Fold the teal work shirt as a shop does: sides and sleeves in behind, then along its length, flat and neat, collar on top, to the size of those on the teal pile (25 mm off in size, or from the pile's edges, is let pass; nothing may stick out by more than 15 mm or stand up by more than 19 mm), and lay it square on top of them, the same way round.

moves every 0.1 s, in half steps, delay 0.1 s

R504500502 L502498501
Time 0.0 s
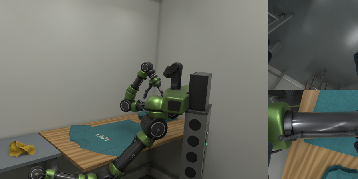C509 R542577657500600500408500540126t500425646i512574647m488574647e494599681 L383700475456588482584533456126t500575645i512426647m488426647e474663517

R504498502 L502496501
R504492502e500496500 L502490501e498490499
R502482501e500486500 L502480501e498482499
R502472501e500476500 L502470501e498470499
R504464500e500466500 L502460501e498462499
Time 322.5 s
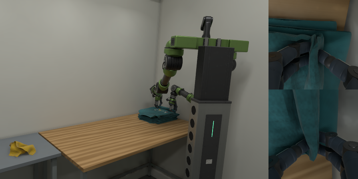C509 R608638805523593528570464562003t500488644i512508646m488508647e655591728 L573639841507599515574485566003t500511643i512490646m488491645e565570736

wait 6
R499502497
R499500497 L499500497
R499498497 L499496497
R499496497 L501494498503500499500
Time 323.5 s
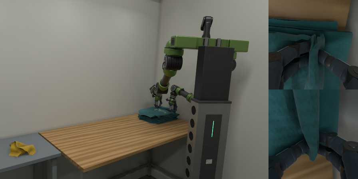C509 R608638805523593528570464562003t500488644i512508646m488508647e654591728 L573639841507599515574485566003t500511643i512490646m488491645e565570736

R501494498502500501500 L501492498
R503492499503500499500 L503490499
R504492500 L504488500501500498500
R505490502 L508490501501500498500
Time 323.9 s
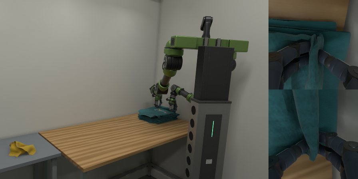C509 R608637805524593528570463561003t500488644i512508646m488508647e655591728 L573638841507598516574484566003t500511643i512490646m488490645e565571735

R506490505501500498500 L509490504503500497500
R510492507503500497500 L513492506
R512494508 L512492508503500497500
R512496508503500497500 L512494508503500497500
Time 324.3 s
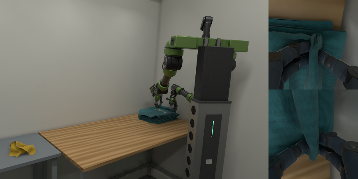C509 R609636806525592529570462561003t500488644i512508646m488508647e655591728 L574637842509598517573482566003t500511643i512490646m488490645e566570736

R512496508503500497500 L512496508503500497500
R510498507503500497500 L512498508503500497500
R510498507503500497500 L512498508503500497500
R510500507503500497500 L511500505503500497500
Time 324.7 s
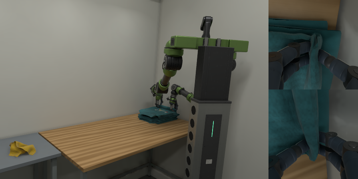C509 R611636807526591531569460560003t500488644i512508646m488508647e655591728 L576636844510598519573480565003t500511643i512490646m488490645e566569737

R508500506502500496500 L509500504503500497500
R506502505502500496500 L507500503
R505500502 L505500502
L504500500501500498500
